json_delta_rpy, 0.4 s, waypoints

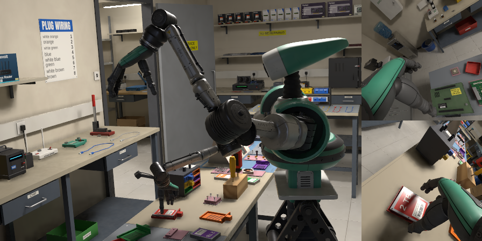R 527 -264 45, 0 0 -100, -18 -98 0, 88, tips 15 -5 124, 23 99 125, 6 98 125, -10 40 66, -22 39 60. L 482 331 624, 0 0 -100, -100 1 0, 96, tips 15 12 123, 21 -106 124, 4 -106 125, -13 -107 122, -28 -104 102. Base. Camera 164 1579 763, 15 -97 -18, -99 -14 -6

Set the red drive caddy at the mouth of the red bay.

{"right": {"position": {"x": 0.8, "y": 0.9, "z": -31.6}, "rotation": {"roll": 0.0, "pitch": 0.0, "yaw": 0.2}, "grip": 0.93, "thumb": {"thumb_x": 0.0, "thumb_y": 0.0, "thumb_z": 0.3}, "index": {"index_x": -0.1, "index_y": -0.1, "index_z": 0.0}, "middle": {"middle_x": 0.4, "middle_y": -0.3, "middle_z": 0.7}, "ring": {"ring_x": 0.1, "ring_y": -0.2, "ring_z": -0.7}, "little": {"little_x": 0.2, "little_y": 0.0, "little_z": 0.1}}, "left": {"position": {"x": 0.1, "y": 0.2, "z": -0.2}}, "base": {"forward": -0.1, "left": 0.1, "turn_left": 0.0}}
